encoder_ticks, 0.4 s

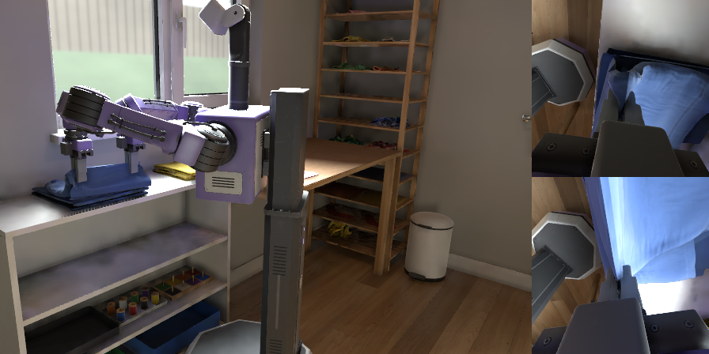R joints 92 30 98 107 -45 -121 57, 435 -48 878, 0 -1 -100, 89 -46 1, 8. L joints 115 30 68 91 -39 -97 148, 529 108 879, 1 0 -100, 89 -46 0, 11. Torso joints 613. Base. Camera -284 1275 1243, 18 -95 -25, -98 -19 3
3091,2386,3159,3270,1539,668,2694,8,3351,2386,2824,3081,1600,941,3727,11,613,0,0,2048

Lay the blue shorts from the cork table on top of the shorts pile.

3067,2391,3156,3278,1509,688,2684,5,3328,2396,2827,3094,1570,958,3729,7,613,0,0,2048
